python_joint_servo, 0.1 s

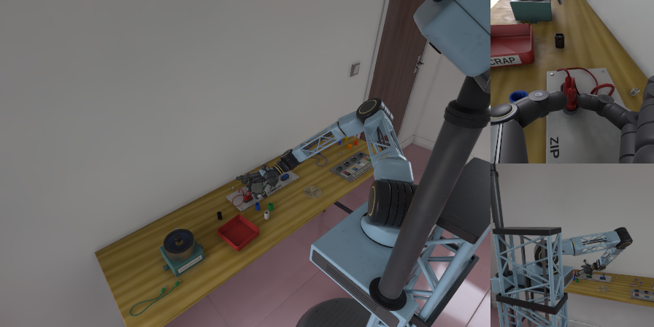R joints 54 81 49 97 14 36 -34, 725 41 45, 16 87 -46, 98 -17 2, 13, tips 0 -19 158, 30 113 167, 0 17 160, -30 124 158. Torso joints 586. Base. Camera -171 717 1051, 65 -48 -59, -62 -79 -5
arm.servo_j([0.943, 1.420, 0.864, 1.700, 0.236, 0.630, -0.591])
arm.gripper.move(0.013)
arm.move_thumb(0.000, -0.019, 0.158)
arm.move_index(0.030, 0.113, 0.167)
arm.move_middle(0.000, 0.017, 0.160)
arm.move_ring(-0.030, 0.124, 0.158)
torso.move(0.586)
base.move(0.000, 0.000, 0.000)

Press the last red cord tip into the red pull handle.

arm.servo_j([0.939, 1.410, 0.861, 1.705, 0.236, 0.624, -0.586])
arm.move_thumb(0.000, -0.020, 0.158)
arm.move_index(0.030, 0.124, 0.158)
arm.move_middle(0.000, 0.017, 0.161)
arm.move_ring(-0.030, 0.125, 0.156)
